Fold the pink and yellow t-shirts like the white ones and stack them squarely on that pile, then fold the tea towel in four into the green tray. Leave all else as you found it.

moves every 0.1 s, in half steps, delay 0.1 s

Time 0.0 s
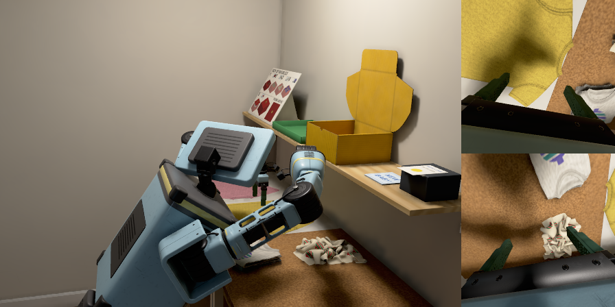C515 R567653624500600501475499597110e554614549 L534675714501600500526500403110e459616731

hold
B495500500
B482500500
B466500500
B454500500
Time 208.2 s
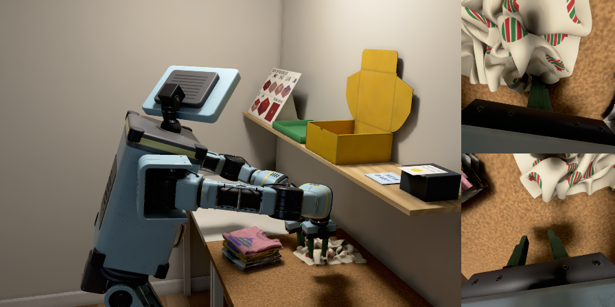C515 R581689612501600500597499525040e542614549 L577707666515599504404515476000e503633699

L486504508498500508500
L484504510498500508500
L484504514498500508500
L482504516
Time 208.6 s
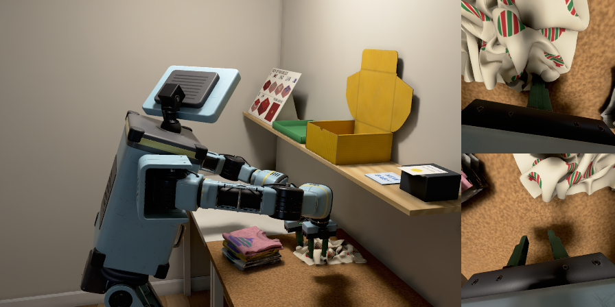C515 R581689612501600500597499525040e542614549 L575707668511599502404511476000e503633700

L480504516500498504500
L480504520500498504500
L480504520498500506500
L480504522
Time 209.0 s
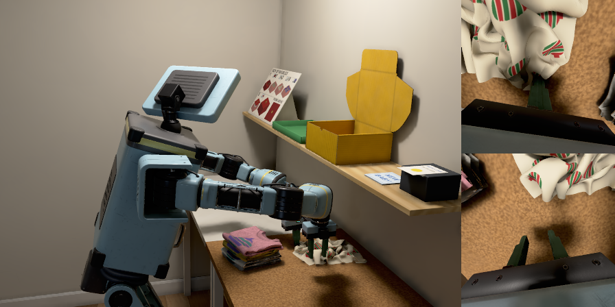C515 R581689612500600500597500525040e542614549 L572707671508600502404508475000e501634705

L480504522500500504500
L480504524500500504500
L480504522500500504500
L482504520
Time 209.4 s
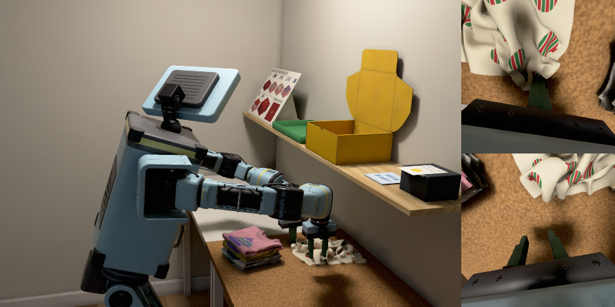C515 R581689612500600500597500525040e542614549 L568707675506600501403506475000e499634710

L486506518500500504500
L490506512
hold
hold
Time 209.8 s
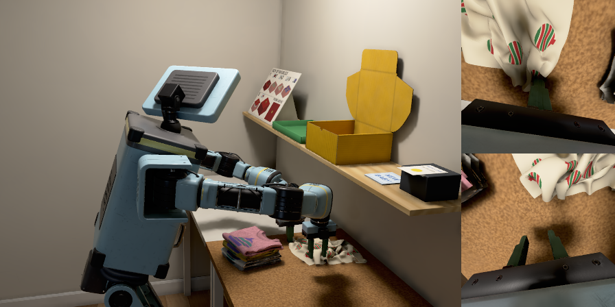C515 R581689612501600500597499525040e542614549 L566707678505600501403505476000e497634713

hold
L496496502500498504500
L494488502e504486504
L496478502498500504500
L498472502498500506519
